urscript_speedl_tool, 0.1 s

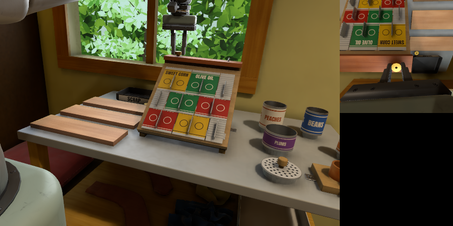R 36 76 860, 4 100 7, -97 2 23, 25. Base. Camera 326, 2 34 94, 100 -6 0

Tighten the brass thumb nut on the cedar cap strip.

speedl(in_tool([0.000, 0.000, 0.000, 0.00, 0.00, 0.00]), a=5)
rq_move(255)
set_base([0.000, 0.000, 0.00])
